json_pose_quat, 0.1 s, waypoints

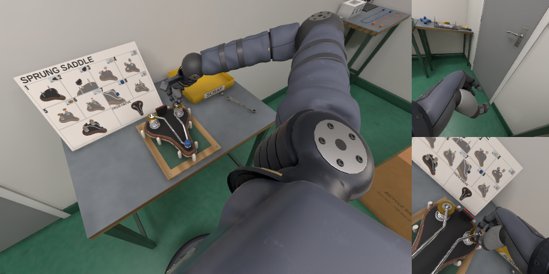R 533 -388 928, 0 0 -100, 100 -9 0, 0, tips 13 36 124, 20 55 125, 6 45 75, -10 40 67, -21 39 59. L 535 303 930, 68 -31 -67, -41 -91 0, 19, tips 15 -23 125, 15 -70 125, 7 -44 74, -10 -41 66, -21 -39 60. Base. Head -50 53. Camera 97 -55 1412, 38 -46 -80, -77 -64 0
{"right": {"position": [0.533, -0.388, 0.928], "rotation": [0.000, -0.737, -0.676, -0.002], "gripper": 0.000, "thumb": [0.013, 0.036, 0.124], "index": [0.020, 0.055, 0.125], "middle": [0.006, 0.045, 0.075], "ring": [-0.010, 0.040, 0.067], "little": [-0.021, 0.039, 0.059]}, "left": {"position": [0.535, 0.303, 0.930], "rotation": [0.087, 0.892, -0.193, 0.399], "gripper": 0.019, "thumb": [0.015, -0.023, 0.125], "index": [0.015, -0.070, 0.125], "middle": [0.007, -0.044, 0.074], "ring": [-0.010, -0.041, 0.066], "little": [-0.021, -0.039, 0.060]}, "base": [0.000, 0.000, 0.000], "head": [-0.873, 0.934]}

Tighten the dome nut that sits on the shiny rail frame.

{"right": {"position": [0.534, -0.391, 0.928], "rotation": [0.000, -0.738, -0.675, 0.004], "thumb": [0.019, 0.045, 0.121], "index": [0.018, 0.048, 0.122], "middle": [0.006, 0.045, 0.074], "ring": [-0.010, 0.041, 0.067], "little": [-0.021, 0.039, 0.058]}, "left": {"position": [0.535, 0.303, 0.931], "rotation": [0.089, 0.891, -0.198, 0.399], "thumb": [0.015, -0.024, 0.125], "index": [0.014, -0.070, 0.125]}, "base": [0.000, 0.000, -0.001], "head": [-0.871, 0.934]}
